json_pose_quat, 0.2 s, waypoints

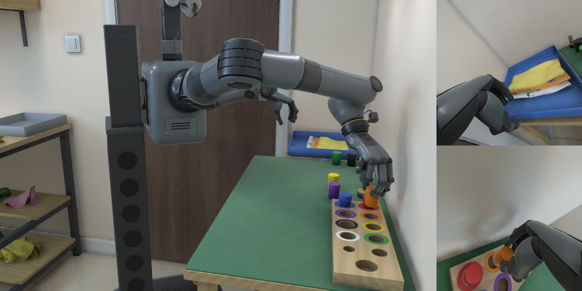R 450 -510 862, 0 -1 -100, 7 -100 1, 26, tips 17 24 124, 26 69 124, 6 64 125, -14 43 57. L 570 244 876, 17 -1 -99, -99 4 -17, 37, tips 17 -20 124, 26 -73 125, 6 -73 125, -15 -73 121. Base. Camera -157 -1297 1220, 26 93 -26, 96 -27 -1
{"right": {"position": [0.450, -0.510, 0.862], "rotation": [0.004, 0.999, 0.036, 0.000], "gripper": 0.026, "thumb": [0.017, 0.024, 0.124], "index": [0.026, 0.069, 0.124], "middle": [0.006, 0.064, 0.125], "ring": [-0.014, 0.043, 0.057]}, "left": {"position": [0.570, 0.244, 0.876], "rotation": [0.058, -0.689, 0.720, -0.059], "gripper": 0.037, "thumb": [0.017, -0.020, 0.124], "index": [0.026, -0.073, 0.125], "middle": [0.006, -0.073, 0.125], "ring": [-0.015, -0.073, 0.121]}, "base": [0.000, 0.000, 0.000]}

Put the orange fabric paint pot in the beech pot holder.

{"right": {"position": [0.450, -0.512, 0.848], "gripper": 0.011, "thumb": [0.017, 0.030, 0.122], "index": [0.026, 0.067, 0.124], "middle": [0.006, 0.058, 0.123], "ring": [-0.013, 0.042, 0.057]}, "left": {"position": [0.571, 0.244, 0.876], "rotation": [0.058, -0.687, 0.722, -0.059], "middle": [0.006, -0.074, 0.125]}, "base": [0.000, 0.000, 0.001]}
